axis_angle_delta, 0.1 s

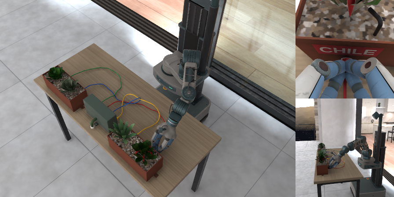R 633 413 59, 68 5 -73, -46 -75 -48, 4, tips 0 -8 160, 10 0 159, 0 14 159, -12 0 160. Camera 1176 914 1415, -43 -45 -78, -72 70 -1

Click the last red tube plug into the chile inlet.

position: 0.2 0.0 -0.2; rotation: 0.10 -1.00 -0.01 1.1; gripper: 0.0; thumb: 0.0 1.0 -0.5; index: -1.3 0.0 -0.7; middle: 0.0 -1.3 -0.6; ring: 1.5 0.0 -0.7
